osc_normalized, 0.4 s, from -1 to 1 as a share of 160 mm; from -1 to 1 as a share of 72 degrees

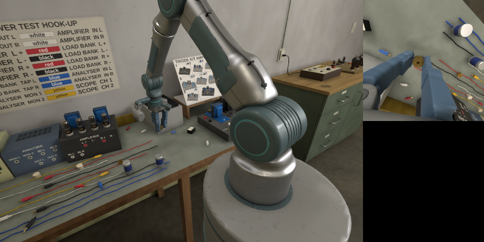R 569 -107 113, 1 0 -100, 2 100 0, 23. Base. Camera -69 385 589, 61 -63 -49, -74 -67 -7

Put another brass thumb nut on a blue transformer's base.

[-0.222, -0.537, 0.098, 0.000, 0.000, 0.000, 1.00, 0.000, 0.000, 0.000]
